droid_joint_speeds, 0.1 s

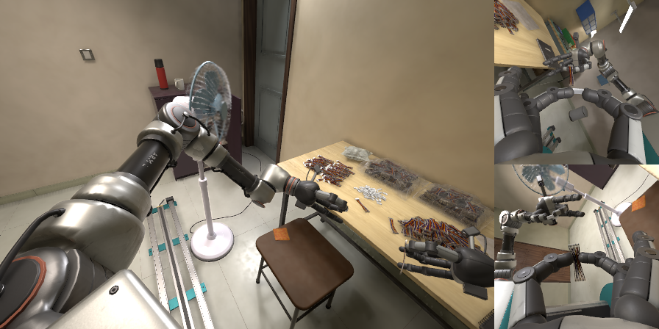R joints 69 48 -75 96 145 -46 78, 594 -95 934, 0 96 -26, 45 -23 -86, 7, tips 0 -14 129, 23 87 140, 0 10 131, -23 87 140. L joints 101 37 -141 99 52 50 172, 600 57 974, 4 -100 -5, -59 -7 80, 11, tips 0 17 129, 23 -86 140, 0 -11 132, -23 -87 141. Torso joints 633. Base. Camera 121 53 1383, 67 49 -55, 59 -81 0

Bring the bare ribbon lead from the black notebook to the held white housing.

[-0.69, -0.38, 0.76, 0.11, -0.22, 0.15, -0.42, 1.00, 0.000, 0.000, 0.000, 0.000, 0.000, 0.000, 0.000, 0.000, 0.000, 0.000, 0.000, 0.000, -0.04, -0.05, 0.10, 0.01, 0.02, -0.12, 0.02, 1.00, 0.000, 0.000, 0.000, 0.000, 0.000, 0.000, 0.000, 0.000, 0.000, 0.000, 0.000, 0.000, 0.002, 0.000, 0.000, 0.00]
